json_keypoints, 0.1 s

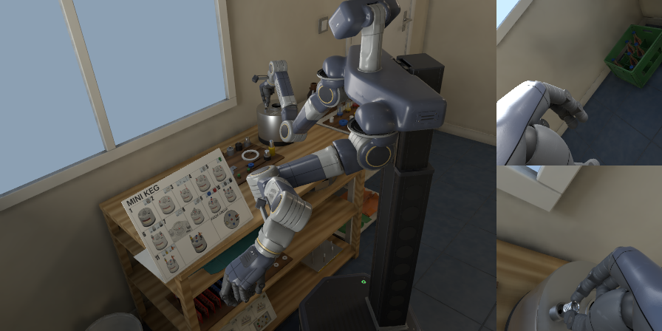R 303 -686 218, 2 -3 -100, 35 -94 3, 3, tips 15 34 124, 16 57 125, 7 45 63, -10 43 56, -22 41 51. L 445 502 258, 0 0 -100, -95 -33 0, 45, tips 15 -17 124, 24 -76 126, 7 -77 125, -10 -40 66, -21 -39 60. Base. Camera 406 1125 979, 1 -85 -52, -100 4 -8
{"right": {"points": [301.6, -682.9, 337.8, 299.5, -675.8, 217.5, 307.3, -696.9, 218.2], "thumb": [15.2, 33.8, 124.2], "index": [15.9, 57.4, 125.5], "middle": [6.7, 45.2, 62.9], "ring": [-10.0, 43.0, 55.9], "little": [-21.5, 41.5, 51.2]}, "left": {"points": [445.0, 501.7, 377.7, 414.3, 491.1, 257.7, 475.4, 512.2, 257.6], "thumb": [15.0, -16.8, 124.1], "index": [23.8, -76.2, 125.5], "middle": [6.6, -76.6, 125.4], "ring": [-9.9, -40.4, 66.1], "little": [-21.0, -39.5, 59.6]}, "base": [0.0, 0.0, 0.000]}

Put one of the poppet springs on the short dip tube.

{"right": {"points": [301.9, -682.7, 334.9, 300.2, -676.8, 214.7, 307.1, -695.6, 215.3], "thumb": [15.8, 44.7, 120.9], "index": [17.8, 47.3, 121.5], "ring": [-10.1, 43.3, 55.7], "little": [-21.0, 40.9, 52.1]}, "left": {"points": [444.7, 501.6, 377.9, 414.1, 491.0, 257.9, 475.0, 512.0, 257.8], "thumb": [15.1, -16.8, 124.1], "index": [23.8, -75.9, 125.5], "ring": [-10.0, -40.5, 65.3], "little": [-20.7, -39.5, 59.7]}}
